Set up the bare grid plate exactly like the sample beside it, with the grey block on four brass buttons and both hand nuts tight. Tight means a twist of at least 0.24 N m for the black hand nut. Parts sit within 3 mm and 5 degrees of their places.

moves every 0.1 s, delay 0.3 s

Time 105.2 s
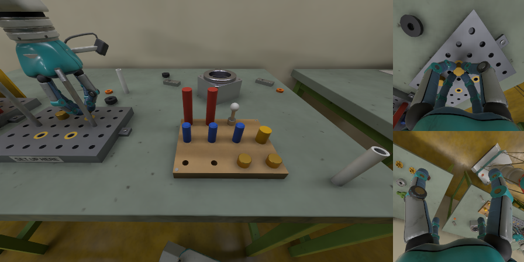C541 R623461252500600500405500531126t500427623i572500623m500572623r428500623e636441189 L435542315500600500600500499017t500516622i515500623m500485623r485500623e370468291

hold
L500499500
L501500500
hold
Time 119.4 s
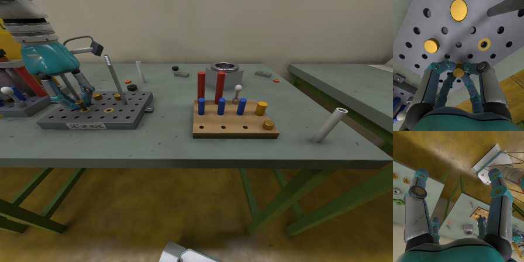C541 R623461252500600500405500531126t500427623i572500623m500572623r428500623e636441189 L426544323500600500600500499017t500515623i515500623m500486623r485500623e368467288

Li484501491r515502492
Li484502491r515502492
L500499500i484502491r515502492
L500503500i484502492r515502493
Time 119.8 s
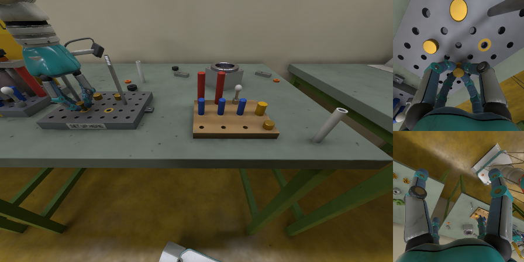C541 R623461252500600500405500531126t500427623i572500623m500572623r428500623e636441189 L426545323500600500600500499017t500515623i515500623m500486623r485500623e368467289

L500506500i484502492r515502493
L500504500i484502492r515502493
Li484502491r515502492
Li484502492r515502492
Li484502491r515502492
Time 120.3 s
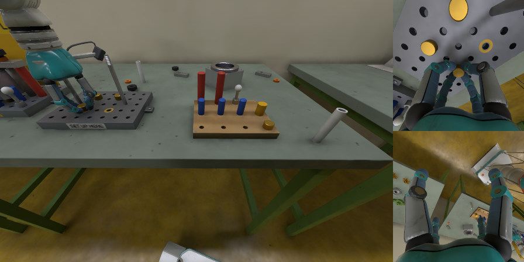C541 R623461252500600500405500531126t500427623i572500623m500572623r428500623e636441189 L427547323500600500600500499017t500515623i515500623m500486623r485500623e368468289

Lt500492496i488501494m500511494r511501495
Lt500497498i496500498m500504498r504500498
L500498500t500501500i501500500m500499500r499500500
Lt500502500i502500500m500498500r498500500
L500497500t500503500i503500500m500497500r497500500
L500496500t500504500i504500500m500496500r496500500
L499492499t500507500i508500500m500492500r491500500
L499476499r493500500
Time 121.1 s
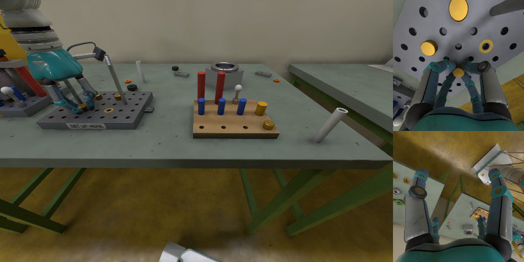C541 R623461252500600500405500531126t500427623i572500623m500572623r428500623e636441189 L427547323500600500600500499021t500517623i517500623m500483623r483500623e368468289

L500458500
L500449500
L501446499
L503446499
